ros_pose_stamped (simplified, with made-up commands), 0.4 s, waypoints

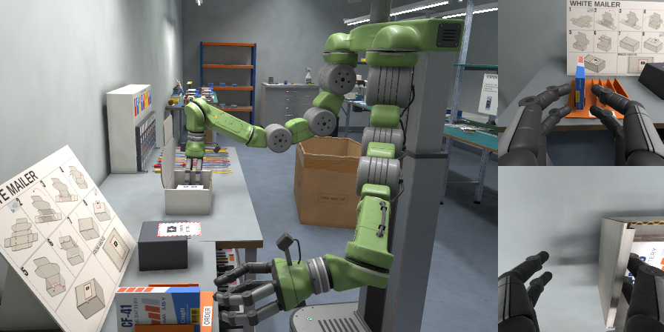R 607 -185 41, 7 -4 -100, 10 99 -3, 96, tips 18 -56 147, 18 56 147, -18 56 147, -18 -56 147. L 574 642 77, 96 -10 -25, -10 -100 0, 28, tips 19 22 147, 18 -22 147, -18 -23 147, -18 22 147. Base. Camera 639 1260 478, -16 -95 -26, -99 16 3
right_pose: {position: {x: 0.6067, y: -0.1855, z: 0.0406}, orientation: {x: 0.050, y: 0.998, z: -0.017, w: 0.035}}
right_gripper: {position: 0.0958}
right_thumb: {thumb_x: 0.0181, thumb_y: -0.0560, thumb_z: 0.1469}
right_index: {index_x: 0.0184, index_y: 0.0557, index_z: 0.1468}
right_middle: {middle_x: -0.0184, middle_y: 0.0558, middle_z: 0.1468}
right_ring: {ring_x: -0.0184, ring_y: -0.0560, ring_z: 0.1468}
left_pose: {position: {x: 0.5738, y: 0.6425, z: 0.0774}, orientation: {x: 0.789, y: -0.040, z: 0.613, w: 0.029}}
left_gripper: {position: 0.0284}
left_thumb: {thumb_x: 0.0186, thumb_y: 0.0224, thumb_z: 0.1470}
left_index: {index_x: 0.0184, index_y: -0.0221, index_z: 0.1468}
left_middle: {middle_x: -0.0184, middle_y: -0.0226, middle_z: 0.1468}
left_ring: {ring_x: -0.0184, ring_y: 0.0224, ring_z: 0.1466}
base: {forward: 0.0000, left: 0.0000, turn_left: 0.000}

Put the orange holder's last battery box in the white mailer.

right_pose: {position: {x: 0.6066, y: -0.1855, z: 0.0406}, orientation: {x: 0.050, y: 0.998, z: -0.017, w: 0.035}}
right_gripper: {position: 0.0964}
right_thumb: {thumb_x: 0.0181, thumb_y: -0.0562, thumb_z: 0.1468}
right_index: {index_x: 0.0184, index_y: 0.0560, index_z: 0.1468}
right_middle: {middle_x: -0.0184, middle_y: 0.0564, middle_z: 0.1466}
right_ring: {ring_x: -0.0184, ring_y: -0.0563, ring_z: 0.1468}
left_pose: {position: {x: 0.6250, y: 0.6414, z: 0.0652}, orientation: {x: 0.788, y: -0.041, z: 0.613, w: 0.031}}
left_gripper: {position: 0.0289}
left_index: {index_x: 0.0184, index_y: -0.0223, index_z: 0.1468}
left_middle: {middle_x: -0.0184, middle_y: -0.0225, middle_z: 0.1470}
left_ring: {ring_x: -0.0184, ring_y: 0.0224, ring_z: 0.1469}
